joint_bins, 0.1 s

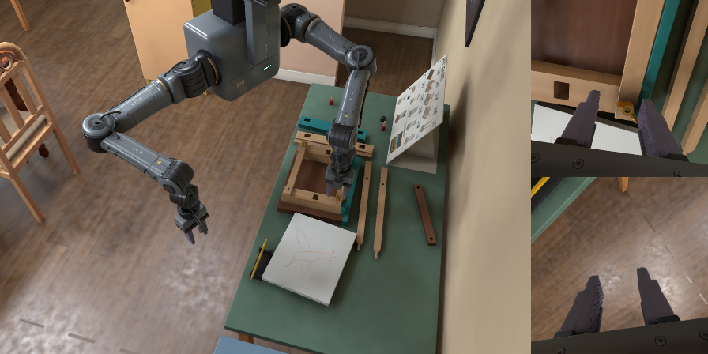R joints 103 94 -112 115 -79 -4 -71, 334 -500 171, 5 3 -100, 2 -100 -3, 42. L joints 90 2 -112 71 -70 8 100, 516 -5 116, -1 0 -100, 87 50 -1, 46. Torso joints 425. Base. Camera 1145 -923 1464, -49 44 -75, 69 72 -2

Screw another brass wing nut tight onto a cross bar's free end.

128 128 128 128 128 128 128 113 127 127 127 123 129 130 125 125 128 128 128 128
